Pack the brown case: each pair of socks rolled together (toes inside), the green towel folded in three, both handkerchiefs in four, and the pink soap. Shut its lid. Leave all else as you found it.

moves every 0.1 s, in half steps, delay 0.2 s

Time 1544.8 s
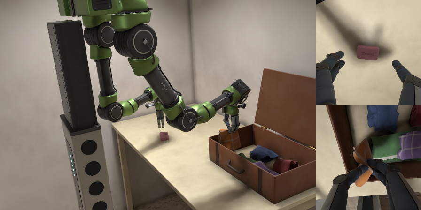C518 R577663614500600499542500409000t500492644i512505646m488505646e513614550 L488676703500600500496500600112t500565645i512436647m488436647e428625624

R510532475506500502500
R513530469506500502500
R513530469506500502500
R513530469506500502500
R515528467508500503500
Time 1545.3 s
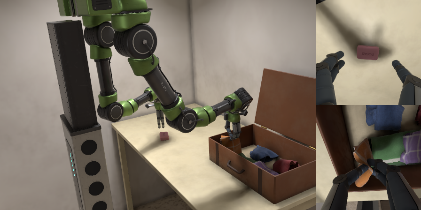C518 R579670611499600502542503409000t500492644i512505646m488505646e513615548 L488676703500600500496500600112t500565645i512436647m488436647e428625624

R515528465
R515528463508500503500
R515528465508500503500
R517528463508500503500
R517526465506500502500
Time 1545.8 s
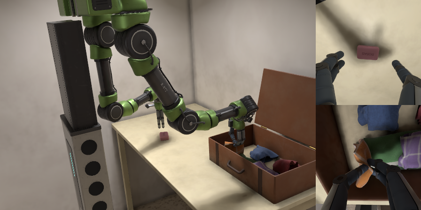C518 R582677604497600507542508410000t500492644i512505646m488505646e515615544 L488676703500600500496500600112t500565645i512436647m488436647e428625624

R517528463506500502500
R515528463506500502500
R515526465508500503500
R513522465508500503500
R513522465508500503500
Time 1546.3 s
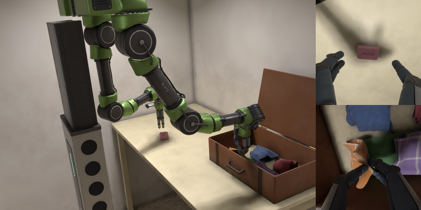C518 R586683597494599512542513410000t500492644i512505646m488505646e518614542 L488676703500600500496500600112t500565645i512436647m488436647e428625624

R513522467508500503500
R515522467508500503500
R513520469506500502500
R508514477504500502500
hold
